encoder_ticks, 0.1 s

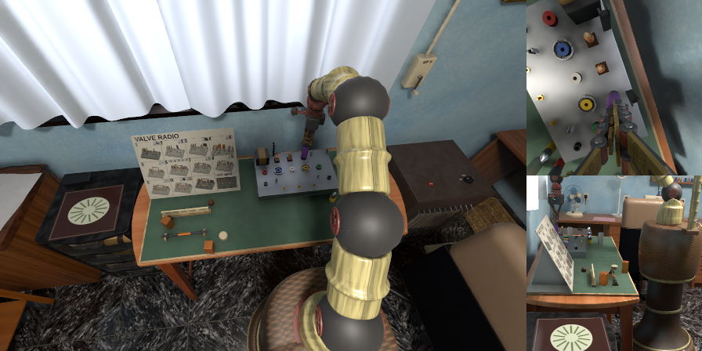R joints 16 38 21 67 0 53 98, 721 -194 175, 1 0 -100, 91 -41 1, 0. Torso joints 263. Base. Camera 51 172 959, 56 -13 -82, -23 -97 0
2228,2478,2289,2809,2050,2655,3164,0,263,0,0,2048

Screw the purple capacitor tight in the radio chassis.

2228,2476,2291,2811,2052,2654,3487,0,263,0,0,2048
